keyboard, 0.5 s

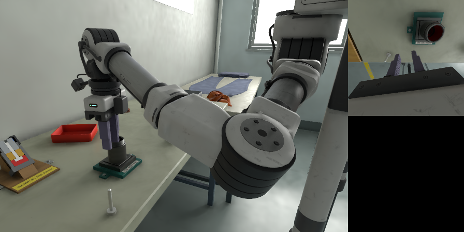R -153 227 467, 0 100 1, 19 -1 98, 30. Base. Camera 356, 0 33 95, 100 -1 0

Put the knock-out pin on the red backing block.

> d15 f21 s80
